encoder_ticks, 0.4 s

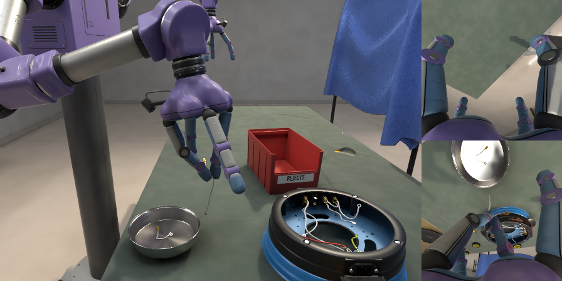R joints 13 46 100 82 -121 19, 566 -527 920, 21 -10 -97, 87 48 13, 0, tips 0 -8 181, 121 0 174, -1 6 182, -127 0 172. L joints -11 129 122 -81 71 -81, 444 405 1091, 0 0 -100, 0 -100 0, 195, tips 0 110 179, 110 0 179, 0 -110 179, -110 0 179. Camera 632 -1030 1152, -12 94 -32, 99 13 0
2191,2568,3184,2982,667,2263,0,0,-8,181,121,0,174,-1,6,182,-127,0,172,1919,3513,3435,1129,2856,1121,195,0,110,179,110,0,179,0,-110,179,-110,0,179

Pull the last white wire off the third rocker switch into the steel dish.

2006,2775,3262,3063,859,2269,0,0,1,176,122,0,174,0,-6,176,-133,0,168,1917,3519,3435,1132,2853,1122,195,0,110,179,110,0,179,0,-110,179,-110,0,179
